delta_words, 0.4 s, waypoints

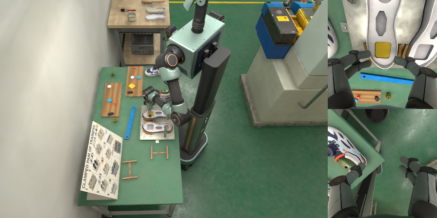R 76 1321 1434, 0 100 0, 65 0 76, 77, tips 0 -48 145, 12 47 146, -12 46 147. L -76 1395 881, 0 100 0, 3 0 -100, 45, tips 0 32 130, 12 -30 131, -12 -30 131. Base. Camera 2323, 2 84 54, 100 -2 0

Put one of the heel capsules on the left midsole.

R right 0 tipaway 0 close 1t500500500i500500500m500500500 L left 135 down 1 away 55 tipaway 1 ccw 6 close 1t500500500i500500500m500500500 B500500500
